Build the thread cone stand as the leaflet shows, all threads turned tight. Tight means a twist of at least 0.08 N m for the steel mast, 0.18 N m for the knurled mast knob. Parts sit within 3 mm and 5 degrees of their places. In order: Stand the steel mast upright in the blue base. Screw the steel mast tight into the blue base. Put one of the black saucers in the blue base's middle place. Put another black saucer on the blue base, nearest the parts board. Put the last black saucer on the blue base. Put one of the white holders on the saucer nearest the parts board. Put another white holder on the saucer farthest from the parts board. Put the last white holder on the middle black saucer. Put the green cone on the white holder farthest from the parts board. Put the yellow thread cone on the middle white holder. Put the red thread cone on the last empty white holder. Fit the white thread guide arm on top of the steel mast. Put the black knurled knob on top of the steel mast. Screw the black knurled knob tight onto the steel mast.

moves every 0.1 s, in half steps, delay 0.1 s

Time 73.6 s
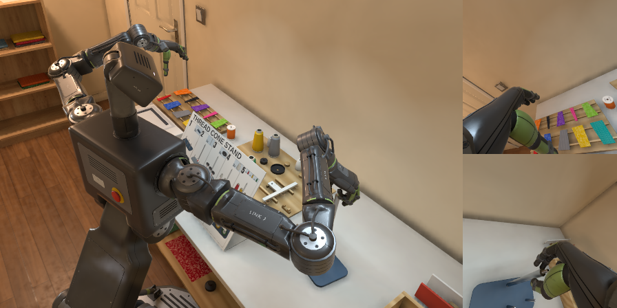C538 R588694449499600500600501493023t515528624i524565625m506566625r490540566l479539560e553661377 L454670614517596520438527426096t515512623i521394624m504394625r487393622l472396602e363657561

R498498499501446498500t500505500i499495500m500495500e472524468 Le501502503
R500496500500472500500
Rt500505500i500495500m500495500
Rt501500500i500495500m500495500
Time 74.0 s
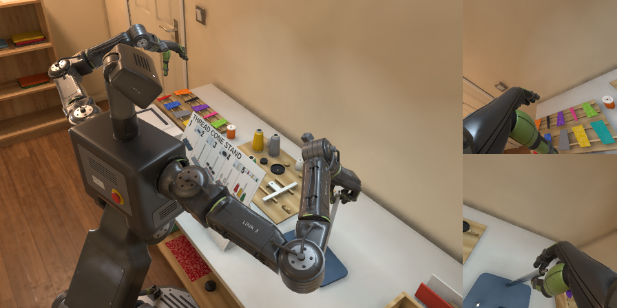C538 R588694449499600500597501526016t515531625i523561625m506562625r490540566l479539560e547666370 L454670614517596520438527426096t515512623i521394624m504394625r487393622l472396602e363658561

Ri500495500m500495500
Ri500494500m500495500
Ri500494500m500495500
Ri500495500m500495500
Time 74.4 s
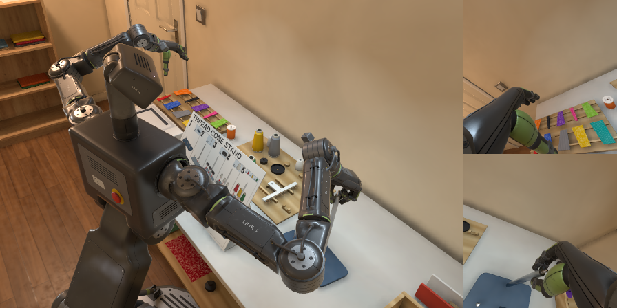C538 R588694449499600500597501525011t515530625i524555626m506556626r490540566l479539560e547666370 L454670614517596520438527426096t515512623i521394624m504394625r487393622l472396602e363658561

Rt501510498i499496498m500497498
Rt502520494i498493496m500494496r500500497l500500498
Rt503528489i497489494m499490493l501500497
Rt503527489m499489494r500500497
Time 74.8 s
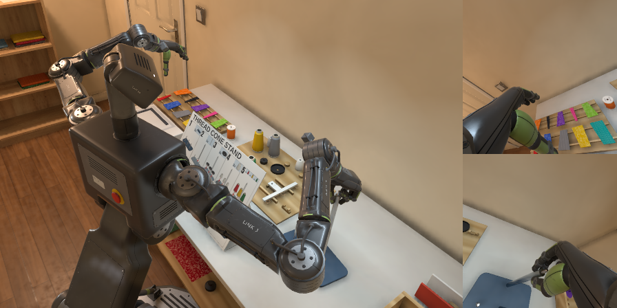C538 R588694449499600500597501525006t515532624i524553625m506554625r490540564l479539558e547666370 L454670614517596520438527426096t515512623i521394624m504394625r487393622l472396602e363658561

Rt503527489i497487494m499488493r500500497l501501497
Rt503529488i496486494m500487493r500500497
Rr500500497l500500498
Rr500500497l500500498
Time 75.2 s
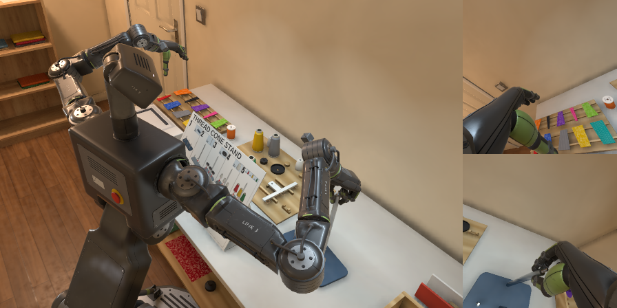C538 R588694449499600500597501525005t516533624i524553625m507553625r490540561l479540555e547666370 L454670614517596520438527426096t515512623i521394624m504394625r487393622l472396602e363658561

Rt501529488i496485493l500500498
R497498503500508500500
R497498501500530500500i496484493r500501498l500501498
R497498501502548501500
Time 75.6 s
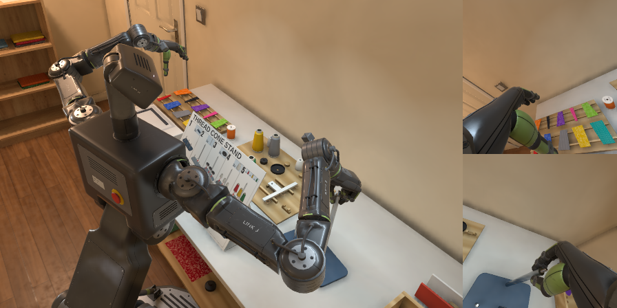C538 R588694448499600500598501520006t517533624i525554625m508554625r490540558l479540553e547665370 L454670613517596520438527426096t515512623i521394624m504394625r487393622l472396602e363658561

R497498501502556501500
R497498501500550500500i496486494r499501499l500501499
R499498502500536500500
R498498499500526500500t507529488m496484492r500502499
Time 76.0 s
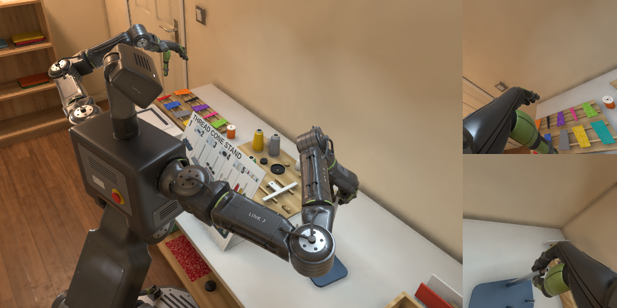C538 R588694449500600500599500484005t512533624i524552625m509555625r490542556l478541551e553662377 L454670614517596520438527426096t515512623i521394624m504394625r487393622l472396602e363658561

R498498499500520500500
R498498499502518501500
R498498499502518501500t510529488i496489495m495483491
R498498499500520500500t510524491i497492496m495485492r499500500
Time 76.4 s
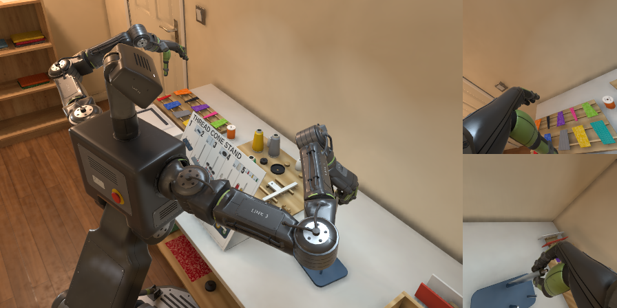C538 R588694448500600500596500471005t511533624i524551625m510555626r490543556l478541551e555661381 L454670614517596520438527426096t515512623i521394624m504394625r487393622l472396602e363658561

R498498499499520502500t512524491
R499496497499518502500t513526490i497490496
R501496496500518500500t508527488i496487494m503491494
R501496496501518498500m503492495e505488512
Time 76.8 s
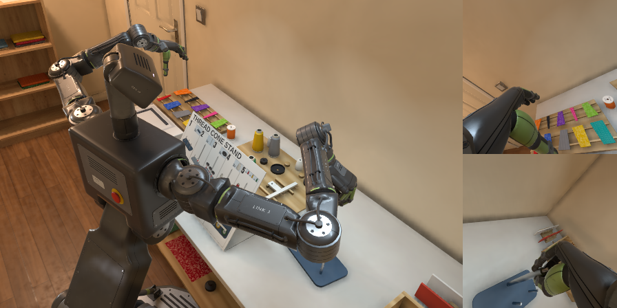C538 R588694449499600500591501458000t511536623i525552625m502549623r490543556l478541551e557660384 L454670614517596520438527426096t515512623i521394624m504394625r487393622l472396602e363658561

hold
Rt507525489
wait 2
Rt507523490i495487494m500491495l500500501
Rt506513495i497495497m501498498r500498502l501499502
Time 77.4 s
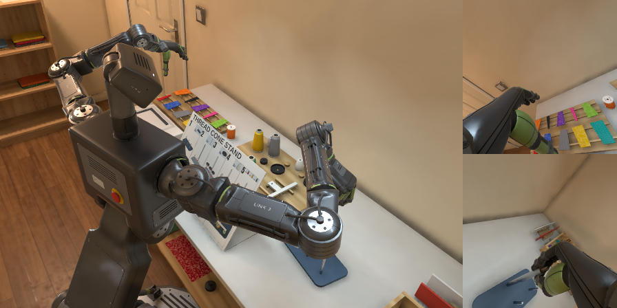C538 R587694449500600500587500451000t511537623i526553626m505551624r490543556l478541551e558658386 L454670614517596520438527426096t515512623i521394624m504394625r487393622l472396602e363657561

Rt505499500i498506500m501509501r500498506l501498505
Rt504491502i499511500m502512501l501498507
R503496497t504491502i499510500m502514502r500499504l500499506
Rt503493501i499507500m501510501r500500502
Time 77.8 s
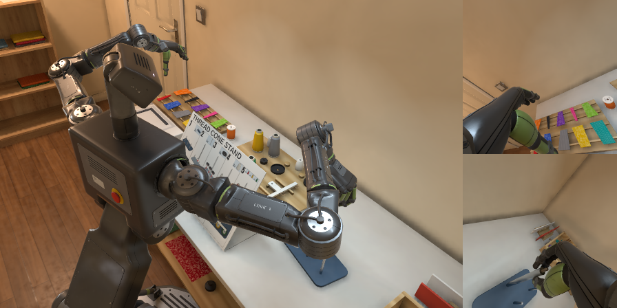C538 R588694448500600500587500451015t514531624i524561625m506560624r490541562l479539557e558658386 L454670614517596520438527426096t515512623i521394624m504394625r487393622l472396602e363657561

Rt501498500i499502500m501504501r500500502
Rm500500501r500500502l501500501
Rt500501500m500498500r500500502
Rr500500502
hold
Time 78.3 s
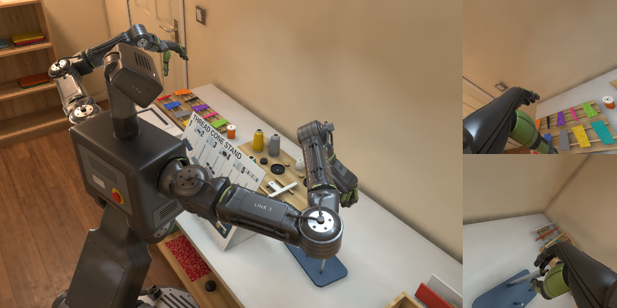C538 R588694449500600500587500451023t515528624i523565625m506566626r490541565l479539560e558658386 L454670614517596520438527426096t515512623i521394624m504394625r487393622l472396602e363657561

hold
R499480497e499486504
R499462497e497472501
R499448497e495456503
R498440499e493448502
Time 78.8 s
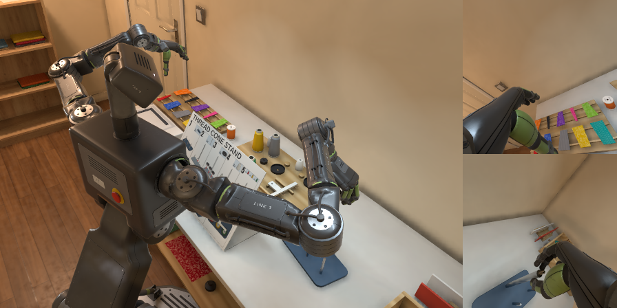C538 R588690448500600500587500451022t516528624i523565625m506565625r490540566l479539560e558655386 L455670614517596520438527426096t515512623i521394624m504394625r487393622l472396602e363657561

R498432499e491444503
R499438497e491452503
R499450497e491462503
R499472497
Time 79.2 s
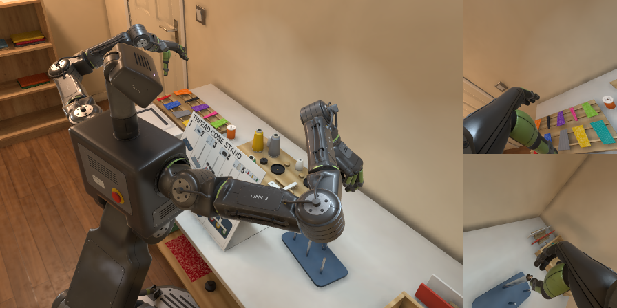C538 R588677448500600500587500451022t516528624i523565625m506565625r490540566l479539560e556645386 L454670614517596520438527426096t515512623i521394624m504394625r487393622l472396602e363657561

hold
R498496499
hold
B500501500
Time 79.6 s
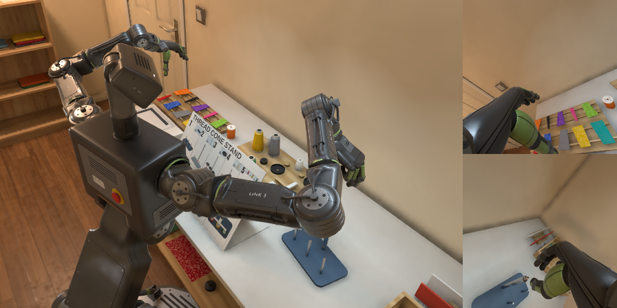C538 R588674448500600500587500451022t516528624i523565625m506565625r490540566l479539560e555642386 L454670614517596520438527426096t515512623i521394624m504394625r487393622l472396602e363658561

B502507500
B506519501
B510532501
B513543501
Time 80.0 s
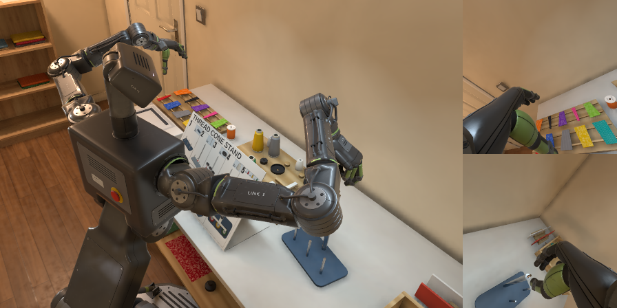C538 R586675451499600501587501451022t516528624i523565625m506565625r490541566l479539560e553642390 L452669616517596521438527426096t515512623i521394624m504394625r487393622l472396602e361658564

B515551502
B516554502
B516553502
B515547502
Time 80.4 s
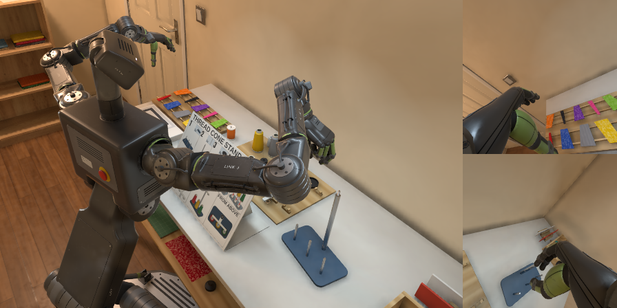C538 R572674474500600499587499452022t516528624i523565625m506565625r490540566l479539560e541641409 L437671638517596520439526425096t515512623i521394624m504394625r487393622l472396602e348658581

B512539501
B508528501
B504515500
hold
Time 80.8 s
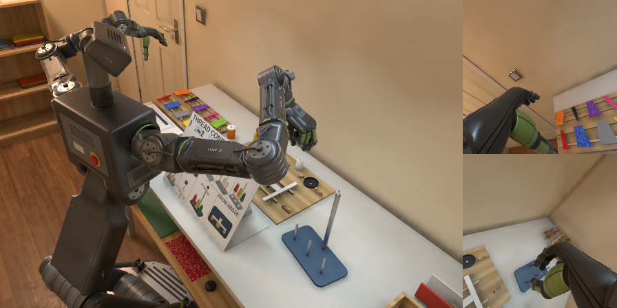C538 R563674487500600500588500452022t516528624i523565625m506565625r490541566l479539560e531642424 L428671651517596520439526425096t515512623i521394624m504394625r487393622l472396602e338657597

hold
hold
hold
hold
